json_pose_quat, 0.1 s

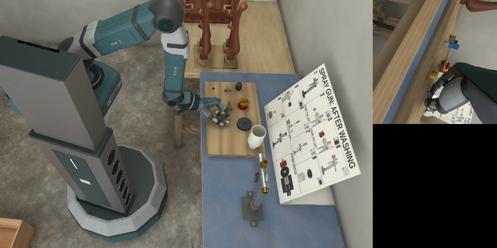R 171 -501 832, -37 -79 -48, 90 -43 0, 7, tips 15 33 124, 16 65 125, 6 45 63. Base. Camera -525 -538 1831, 53 15 -83, 30 -95 2
{"arm": {"position": [0.171, -0.501, 0.832], "rotation": [0.273, 0.728, 0.460, -0.429], "gripper": 0.007, "thumb": [0.015, 0.033, 0.124], "index": [0.016, 0.065, 0.125], "middle": [0.006, 0.045, 0.063]}, "base": [0.000, 0.000, 0.000]}

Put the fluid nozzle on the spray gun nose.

{"arm": {"position": [0.170, -0.501, 0.840], "rotation": [0.287, 0.715, 0.458, -0.444], "gripper": 0.000, "thumb": [0.016, 0.040, 0.123], "index": [0.016, 0.059, 0.124]}}
